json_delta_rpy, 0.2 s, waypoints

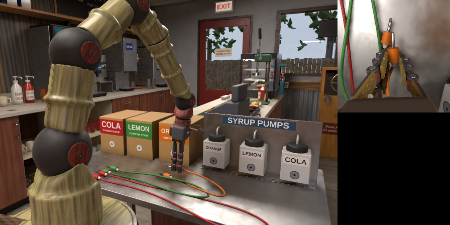R 532 -132 859, 1 10 -99, 100 -8 0, 19. Base. Camera -417 -403 1264, 94 31 -18, 31 -95 -1

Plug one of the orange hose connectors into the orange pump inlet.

{"arm": {"position": {"x": -9.3, "y": -56.7, "z": 12.4}, "rotation": {"roll": -0.7, "pitch": 0.7, "yaw": -17.5}, "grip": 0.00}, "base": {"forward": 0.1, "left": 0.0, "turn_left": 0.0}}
